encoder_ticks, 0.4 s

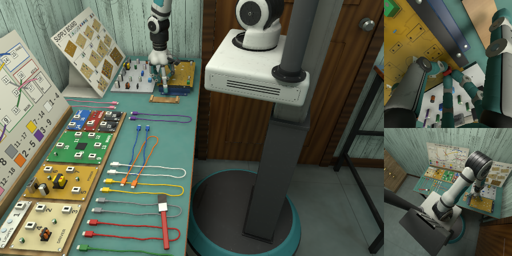R joints 18 40 122 0 17 -32, 458 -127 826, 0 0 -100, 97 25 0, 13, tips 0 -15 145, 100 -32 140, 8 11 145, -9 11 145, -100 -32 140. Torso joints 742. Base. Camera -31 914 1461, 24 -74 -62, -95 -32 1
2249,2508,3439,2043,2244,1684,13,0,-15,145,100,-32,140,8,11,145,-9,11,145,-100,-32,140,742,0,0,2048

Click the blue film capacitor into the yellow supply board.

2254,2474,3411,2044,2305,1678,17,0,-16,147,107,-34,134,10,14,147,-10,13,146,-110,-36,132,742,0,0,2048
